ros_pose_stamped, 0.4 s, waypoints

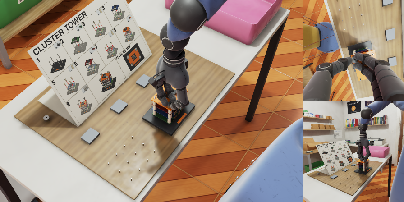R 501 -15 143, -2 1 -100, 100 3 -2, 4, tips 0 -14 177, 15 12 178, -15 12 178. Camera -79 463 1088, 51 -35 -78, -57 -82 0
pose: {position: {x: 0.5015, y: -0.0145, z: 0.1435}, orientation: {x: -0.697, y: -0.717, z: 0.005, w: 0.009}}
gripper: {position: 0.0038}
thumb: {thumb_x: 0.0000, thumb_y: -0.0142, thumb_z: 0.1766}
index: {index_x: 0.0152, index_y: 0.0119, index_z: 0.1776}
middle: {middle_x: -0.0152, middle_y: 0.0124, middle_z: 0.1779}

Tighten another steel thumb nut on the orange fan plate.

pose: {position: {x: 0.5014, y: -0.0144, z: 0.1395}, orientation: {x: -0.698, y: -0.716, z: 0.005, w: 0.009}}
gripper: {position: 0.0041}
thumb: {thumb_x: 0.0000, thumb_y: -0.0134, thumb_z: 0.1762}
index: {index_x: 0.0152, index_y: 0.0132, index_z: 0.1778}
middle: {middle_x: -0.0152, middle_y: 0.0131, middle_z: 0.1778}
